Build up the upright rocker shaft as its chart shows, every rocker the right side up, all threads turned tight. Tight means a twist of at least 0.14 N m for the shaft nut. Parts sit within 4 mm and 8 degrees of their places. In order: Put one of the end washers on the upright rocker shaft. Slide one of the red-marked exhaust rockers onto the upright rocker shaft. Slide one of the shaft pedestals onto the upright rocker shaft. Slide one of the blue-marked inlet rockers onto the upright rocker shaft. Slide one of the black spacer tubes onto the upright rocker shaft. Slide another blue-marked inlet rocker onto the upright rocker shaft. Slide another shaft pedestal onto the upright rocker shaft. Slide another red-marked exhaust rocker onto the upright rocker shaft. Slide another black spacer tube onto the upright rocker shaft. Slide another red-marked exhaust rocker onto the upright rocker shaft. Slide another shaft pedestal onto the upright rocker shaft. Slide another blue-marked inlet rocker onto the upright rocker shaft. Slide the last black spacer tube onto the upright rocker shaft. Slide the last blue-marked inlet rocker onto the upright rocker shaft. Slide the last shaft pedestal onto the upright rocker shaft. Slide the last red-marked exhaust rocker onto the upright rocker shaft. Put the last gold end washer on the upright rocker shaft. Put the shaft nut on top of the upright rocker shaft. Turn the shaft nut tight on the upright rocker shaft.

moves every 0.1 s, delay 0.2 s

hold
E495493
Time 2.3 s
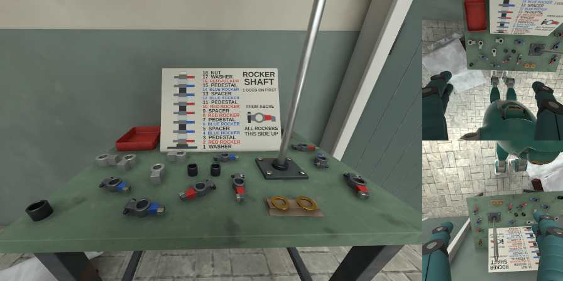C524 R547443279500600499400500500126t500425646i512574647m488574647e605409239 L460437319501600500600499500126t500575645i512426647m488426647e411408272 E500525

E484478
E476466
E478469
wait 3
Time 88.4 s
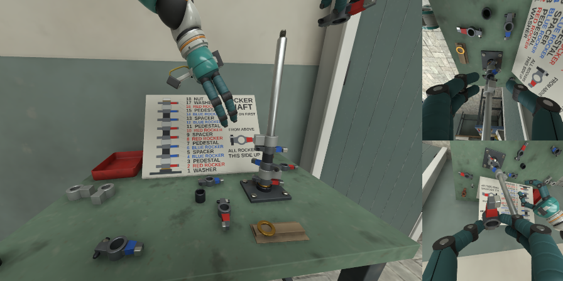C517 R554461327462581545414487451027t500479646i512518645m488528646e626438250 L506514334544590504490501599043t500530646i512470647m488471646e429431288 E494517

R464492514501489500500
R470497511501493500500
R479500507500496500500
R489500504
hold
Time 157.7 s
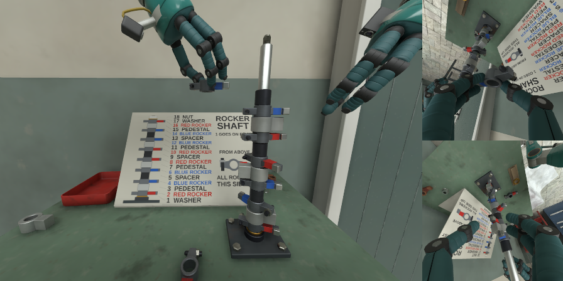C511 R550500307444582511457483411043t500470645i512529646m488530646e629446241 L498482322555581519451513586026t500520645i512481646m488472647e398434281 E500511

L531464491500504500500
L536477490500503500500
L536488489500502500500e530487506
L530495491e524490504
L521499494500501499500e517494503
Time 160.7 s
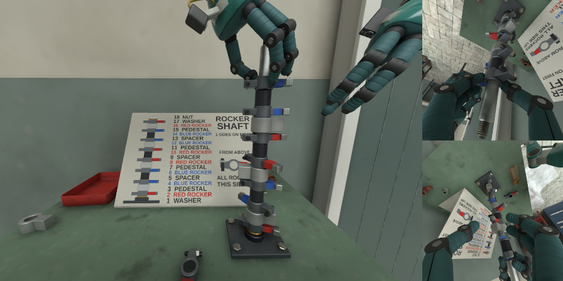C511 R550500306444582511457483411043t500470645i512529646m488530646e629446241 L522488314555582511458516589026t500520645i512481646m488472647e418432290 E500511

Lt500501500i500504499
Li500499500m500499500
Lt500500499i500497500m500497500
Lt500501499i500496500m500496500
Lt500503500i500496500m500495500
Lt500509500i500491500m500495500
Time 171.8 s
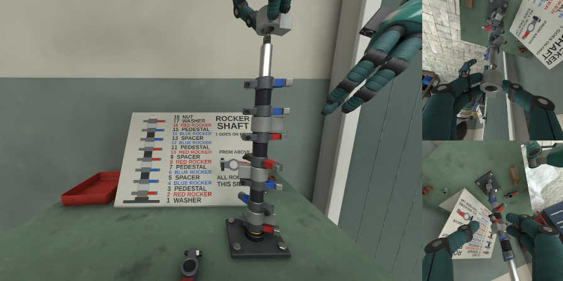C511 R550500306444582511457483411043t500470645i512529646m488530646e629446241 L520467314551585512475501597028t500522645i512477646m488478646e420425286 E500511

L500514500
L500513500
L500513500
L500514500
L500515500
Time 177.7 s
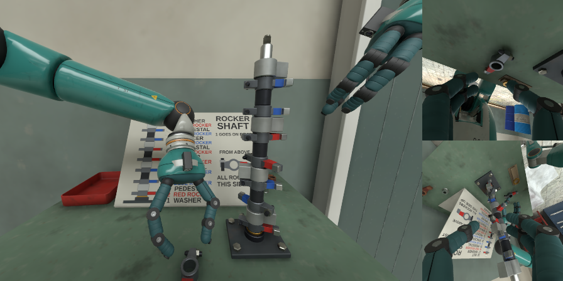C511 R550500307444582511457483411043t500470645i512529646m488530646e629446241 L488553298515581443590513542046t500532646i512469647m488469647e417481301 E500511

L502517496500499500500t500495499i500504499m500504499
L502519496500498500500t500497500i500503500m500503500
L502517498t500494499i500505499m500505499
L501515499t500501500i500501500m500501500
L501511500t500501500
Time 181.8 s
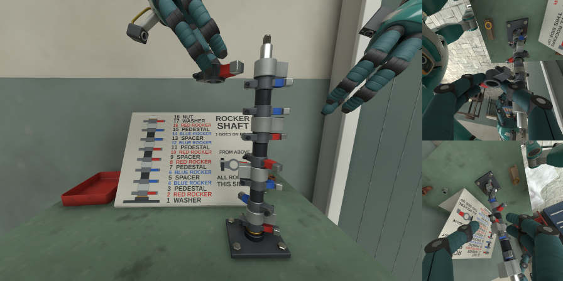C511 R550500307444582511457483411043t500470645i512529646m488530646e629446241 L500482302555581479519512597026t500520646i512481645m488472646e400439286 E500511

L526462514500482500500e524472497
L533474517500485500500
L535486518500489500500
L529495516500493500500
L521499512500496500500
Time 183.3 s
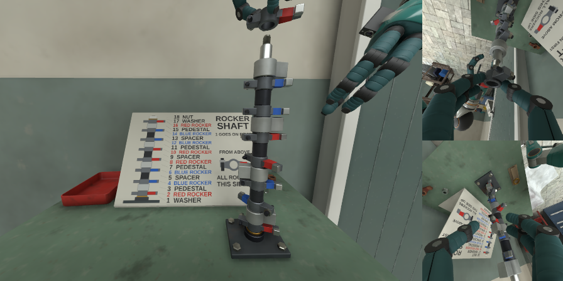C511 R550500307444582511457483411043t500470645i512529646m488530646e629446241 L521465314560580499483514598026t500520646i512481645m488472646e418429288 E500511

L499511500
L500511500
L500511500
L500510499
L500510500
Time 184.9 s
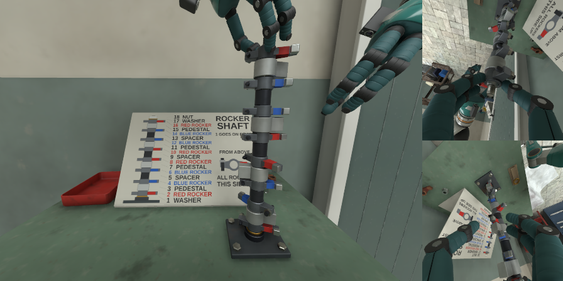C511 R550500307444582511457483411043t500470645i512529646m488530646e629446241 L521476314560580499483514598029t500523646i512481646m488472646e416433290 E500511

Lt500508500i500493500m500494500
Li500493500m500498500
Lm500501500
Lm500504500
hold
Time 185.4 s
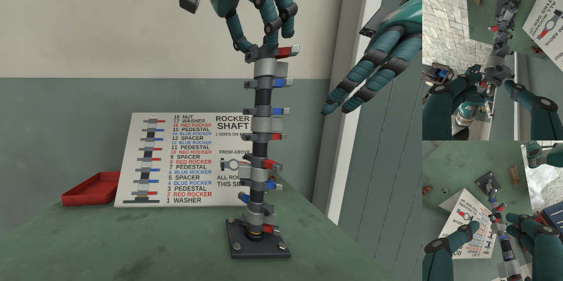C511 R550500307444582511457483411043t500470645i512529646m488530646e629446241 L521476314560580499483514598043t500530646i512473646m488467646e416433290 E500511

Li500499501
hold
L495496500
L487489500
L476485500
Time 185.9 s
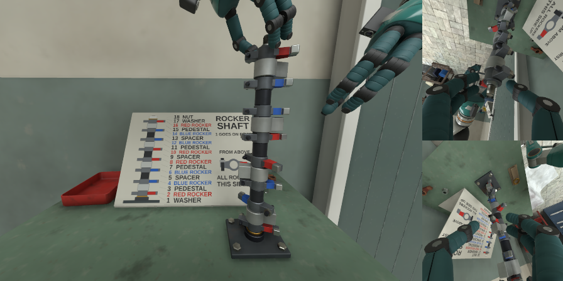C511 R550500307444582511457483411043t500470645i512529646m488530646e629446241 L520476314560580499483514598043t500531646i512470647m488470646e415433290 E500511

L465485501
L462496496500501500500e468502484
L468515488500502500500
L480532481499503501500
L493542478499504501500
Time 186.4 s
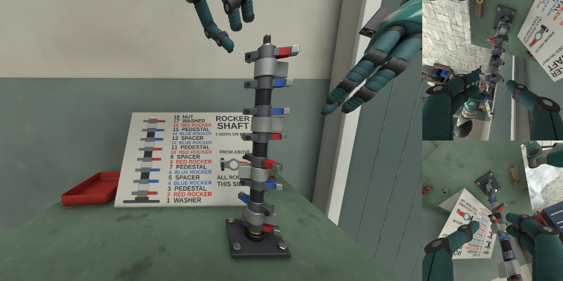C511 R550500307444582511457483411043t500470645i512529646m488530646e629446241 L503473312560580498485514598043t500531646i512470647m488470646e401434283 E500511

L501545477500504500500
L503546478500503500500
L502547479499503501500
L502547480499503501500e503511508
L502548482500503500500e505509508
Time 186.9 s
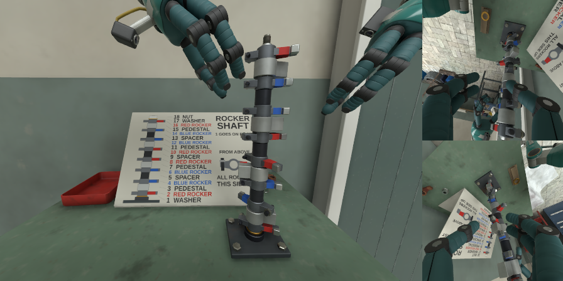C511 R550500307444582511457483411043t500470645i512529646m488530646e629446241 L502498300559580494491515598043t500531646i512471647m488470646e397441285 E500511

L502548483500503500500e506512510
L501549485500502500500
L501549487500502500500
L501549487500502501500
L502549487500502501500
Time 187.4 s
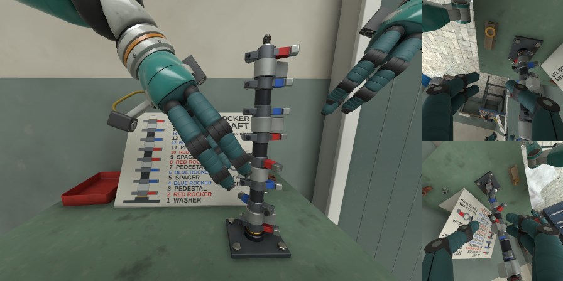C511 R550500307444582511457483411043t500470645i512529646m488530646e629446241 L503525291559580491496515599043t500531646i512471647m488470646e401449291 E500511

Re500500500 L502547488500502500500e514524514
L501543490e511526511
L501535492500501500500
L501526494
L500517496
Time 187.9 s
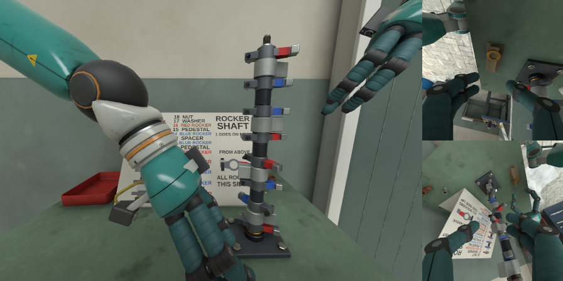C511 R550500307444582512457483411043t500470645i512529646m488530646e629446241 L504550284558581488499515599043t500531646i512471647m488470646e408463297 E500511

hold
hold
hold
hold
L503509500
L506517499
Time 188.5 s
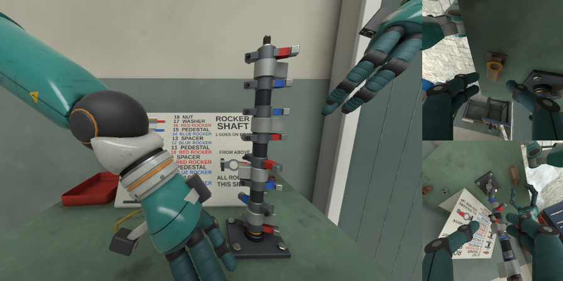C511 R550500306444582511457483411043t500470645i512529646m488530646e629446241 L504554283558581488499515599043t500531646i512471647m488470646e408468298 E500511

L506519499e508516504
L505517500
L503514500
L501511500
L500506500
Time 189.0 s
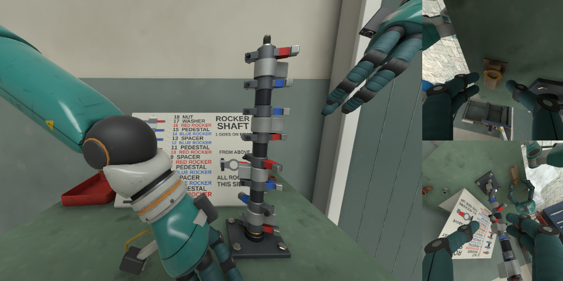C511 R550500306444582511457483411043t500470645i512529646m488530646e629446241 L506563283557581488499515599043t500531646i512471647m488470646e411476299 E500511

hold
hold
Lt500494500i500505500m500505500
hold
Lt500494500i500506500
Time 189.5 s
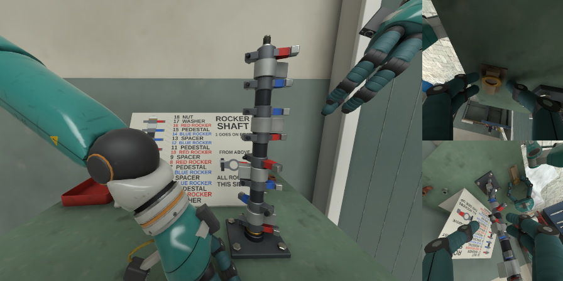C511 R550500307444582511457483411043t500470645i512529646m488530646e629446241 L506565283558581489499515599041t500529646i512472647m488471646e411478299 E500511

Lt500495500i500506500m500504501
L500499500m500504501
L500498500t500499500i500501500m500501500
L500490500t500496499i500503499m500501499
L500481500t500493497i500505498m500503498
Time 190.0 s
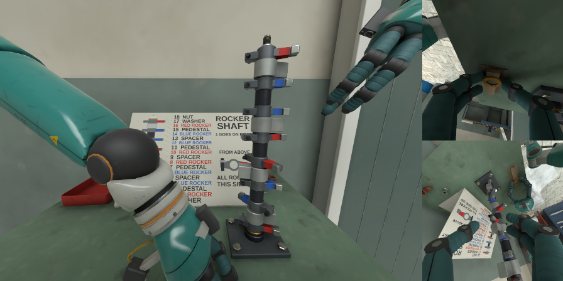C511 R550500306444582511457483411043t500470645i512529646m488530646e629446241 L506564283557581488499515599028t500523646i512477647m488477647e411478299 E500511

L500469501e499471499
L501459503t500493498i500507498m500504499e499460498
L502452505500498500500t500495499i500509498e498458494
Re500500500 L502449506500497500500e496458491
Re500502500 L503447508500497500500e495459489
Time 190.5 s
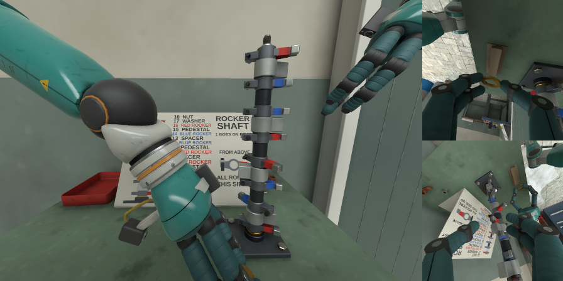C511 R550501306444582511457483411043t500470645i512529646m488530646e629446241 L507546284558581489497515599024t500520645i512477647m488481645e409462298 E500511

L503448507499497501500
L504445508500497500500
L504447508500497500500i500507498m500499500
L504447508500497500500
L504447508500497500500
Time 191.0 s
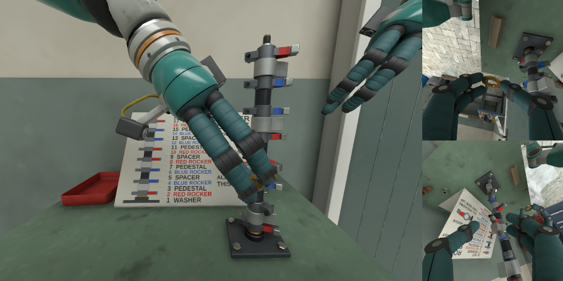C511 R550500307444582511457483411043t500470645i512529646m488530646e629446241 L509516289558581493491515599024t500521645i512477647m488482645e405443291 E500511

L503447508500497500500e497479487
L503447508499497500500e499479488
L504447508499497500500
L505448511500497500500
L509452519500496500500
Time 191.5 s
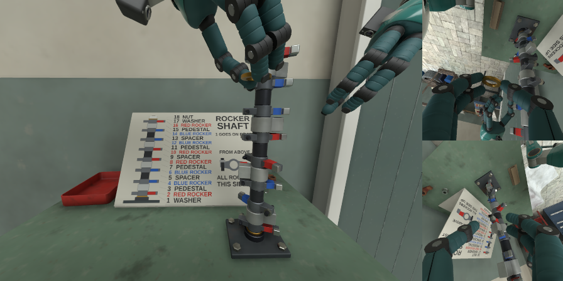C511 R550500306444582512457483411043t500470645i512529646m488530646e629446241 L511486293559581496486515598024t500520645i512477647m488481645e404433284 E500511

L513458526500497500500
L516472533500498500500
L517485536500498500500
L514494531
L510499523
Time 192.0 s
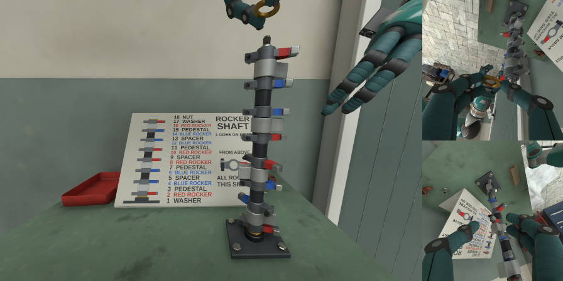C511 R550501306444582511457483411043t500470645i512529646m488530646e629446241 L518467308559581499481515597024t500520645i512477647m488481645e414429287 E500511

L505501512
hold
L500500500501499500500
Li500508498
hold
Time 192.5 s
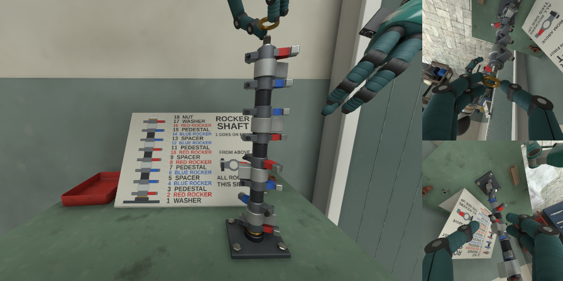C511 R550500306444582511457483411043t500470645i512529646m488530646e629446241 L520467314559581500480515597024t500520645i512477647m488481645e418430289 E500511

hold
L499502501499500499500
L499504501498500498500
L500505501497500498500
L500505501497500498500
L500507501498500498500
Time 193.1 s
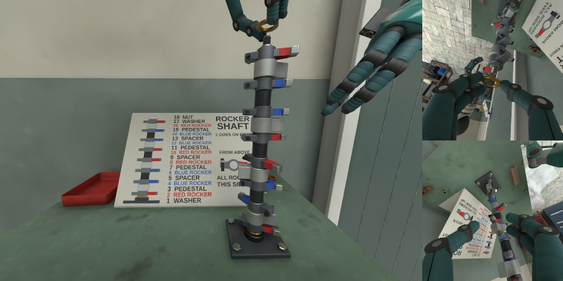C511 R550500306444582511457483411043t500470645i512529646m488530646e629446241 L520468314560580498480517597024t500520645i512477647m488481645e417431290 E500511

L500509501
L500511500499500499500
L500510500
L500506500
hold
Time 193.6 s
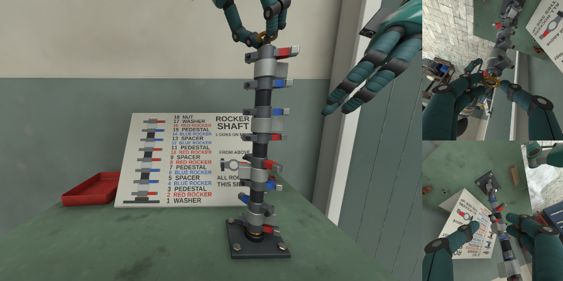C511 R550500306444582511457483411043t500470645i512529646m488530646e629446241 L520472315562578496480521596024t500520645i512477647m488481645e415435291 E500511

L500501500
hold
hold
L500501500
L500503500
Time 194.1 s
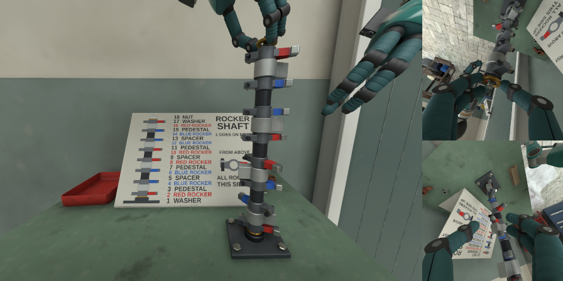C511 R550500306444582511457483411043t500470645i512529646m488530646e629446241 L520474315562578496481521596024t500520645i512477647m488481645e415435291 E500511

L500504500
L500503500
L500502500
hold
hold
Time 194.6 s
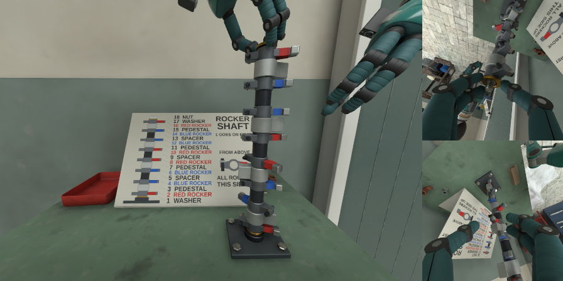C511 R550500306444582511457483411043t500470645i512529646m488530646e629446241 L520475315562578496480521596024t500520645i512477647m488481645e415435291 E500511

hold
Lt500498500i500504499
Lt500501500i500501500
Lt500501500i500498500m500498500
Lt500503500i500497500m500497500
Lt500504500i500496500m500495500
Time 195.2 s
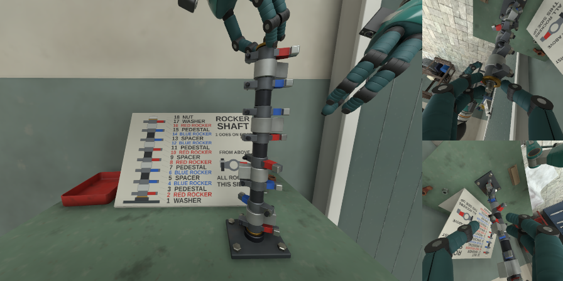C511 R550500306444582511457483411043t500470645i512529646m488530646e629446241 L520475315562578496480521596026t500522645i512476647m488481645e415435291 E500511

Lt500508500i500493500m500491501
Lt500509500m500491501
Li500496499m500493501
hold
hold
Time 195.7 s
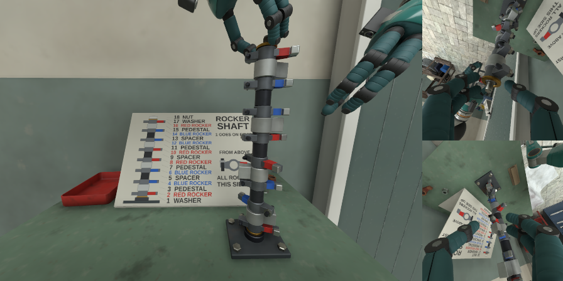C511 R550500306444582511457483411043t500470645i512529646m488530646e629446241 L520475315562578496480521596043t500531646i512469647m488471646e415435291 E500511

Lm500498500
hold
L495496500
L486489501
L475484502e482494489
L463483503
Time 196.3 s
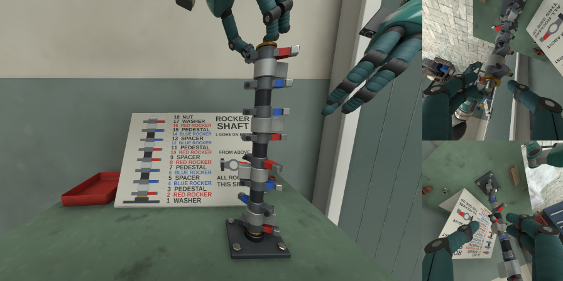C511 R550501306444582511457483411043t500470645i512529646m488530646e629446241 L519474315562578496480521596048t500533646i512468646m488468646e414435291 E500511

L457484503
L457486503
L463488503
L472491502500500501500
L483494501
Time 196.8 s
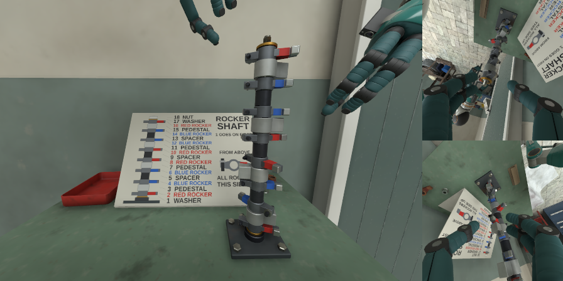C511 R550500306444582511457483411043t500470645i512529646m488530646e629446241 L496465316562578496480521596048t500533646i512468646m488468646e398435282 E500511

L493497501
hold
hold
hold
R500503500 L501503500e500505502
R500510501499500500500e500510502 L500510501e499519508
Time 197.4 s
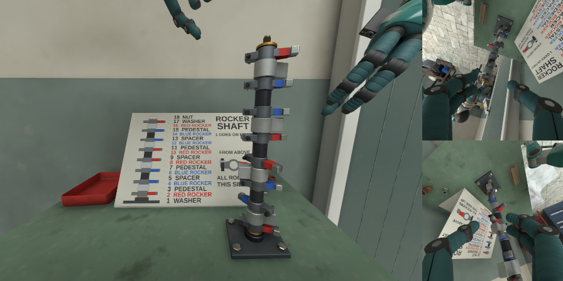C511 R550501306444582511457483411043t500470645i512529646m488530646e629446241 L492463317562579496480520596048t500533646i512468646m488468646e395436280 E500511

R500518501e501518503 L500519502499500500500e499534513
R500523500e502522502 L500524501e499540514
R500525500e502523502 L500525500e498539512
R500521500e502523502 L500520499e499533509
R500519500e502523501 L500518500e500530508
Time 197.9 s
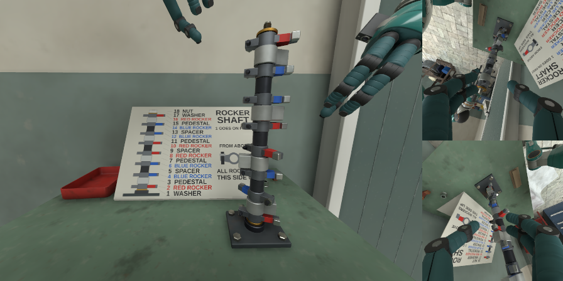C511 R550502308444582511457482412043t500470645i512529646m488530646e629447243 L492465318562579495480521596048t500533646i512468646m488468646e395445287 E500511

R500519500e502524501 L500519500e500531508
R500520500e503526502 L500520499e500534509
R500518500e503524501 L500518499e501532509
R500512499e503522500 L500511499e503528508
R499503500501500500500 L500504499501500500500e503517506
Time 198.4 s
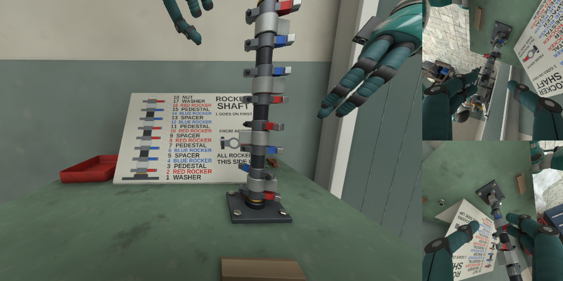C511 R550502309444582511457482412043t500470645i512529646m488530646e631449245 L492465319562579496480521596048t500533646i512468646m488468646e395451293 E500511

R500500500 Le502507503
hold
L500501500
hold
E500498
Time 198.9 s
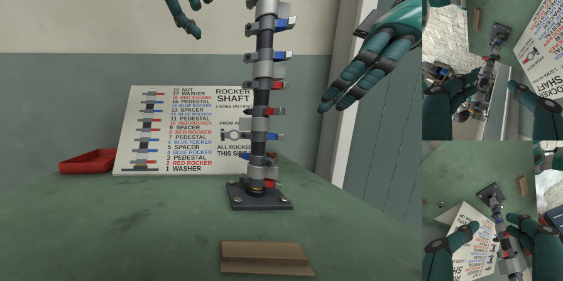C511 R550499309444582512457483411043t500470645i512529646m488530646e631449245 L492462319562579496480520596048t500533646i512468646m488468646e396451295 E500511

E500485
E500469
E500462
E500472
L500500500
hold
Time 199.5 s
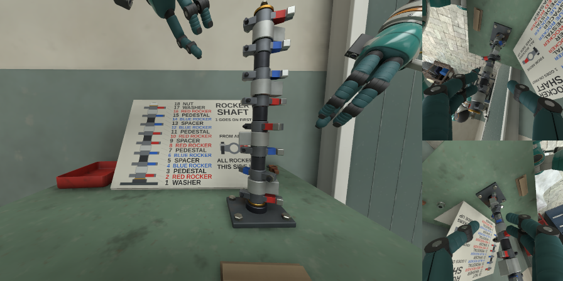C504 R550502310444582512457483412043t500470645i512529646m488530646e631452246 L492465320562579496480520596048t500533646i512468646m488468646e396454296 E500504

hold
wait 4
B501501500
B502502500
B503503500
B505504500
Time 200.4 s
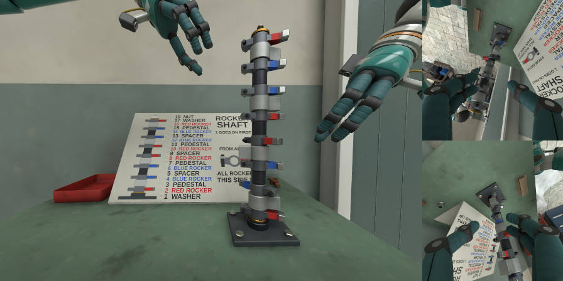C502 R550503310444582512457483412043t500470645i512529646m488530646e631453247 L492466320562579496480520596048t500533646i512468646m488468646e396455297 E500502

B506506500
B507506500
B507507500
R500500500 B507507500
B507506500
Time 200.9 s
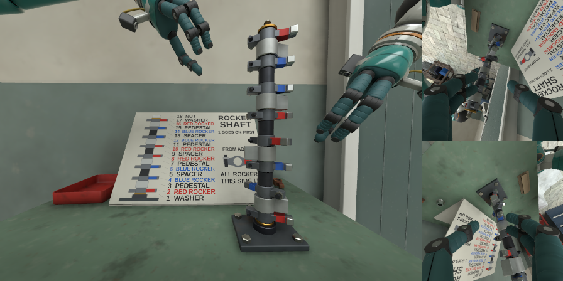C502 R550503310444582512457483412043t500470645i512529646m488530646e631453247 L492466320562579496480520596048t500533646i512468646m488468646e396455297 E500502

B506506500
B506506500
B505505500
B504503500
B502502500
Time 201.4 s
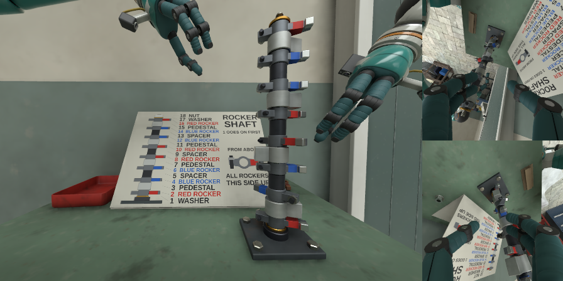C502 R550503310444582512457483412043t500470645i512529646m488530646e631453247 L492466320562579496480520596048t500533646i512468646m488468646e396455297 E500502

hold
hold
B501501500
hold
B502501500
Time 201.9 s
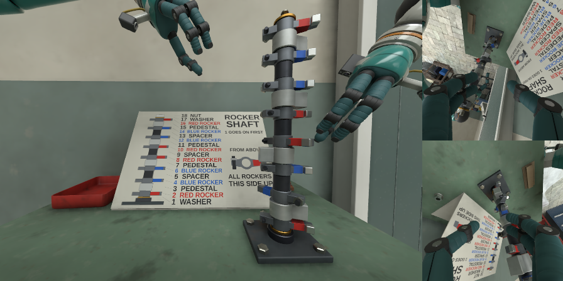C502 R550503310444582512457483412043t500470645i512529646m488530646e631453247 L492466320562579496480520596048t500533646i512468646m488468646e396455297 E500502

B502502500
B502502500
B502502500
B503503500
B503503500
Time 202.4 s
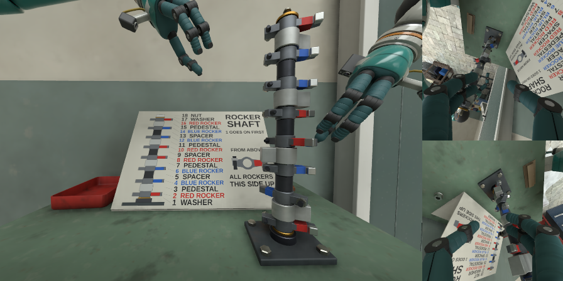C502 R550503310444582512457483412043t500470645i512529646m488530646e631453247 L492466320562579496480520596048t500533646i512468646m488468646e396455297 E500502

B503503500
B503503500
B504503500
B504504500
B504504500
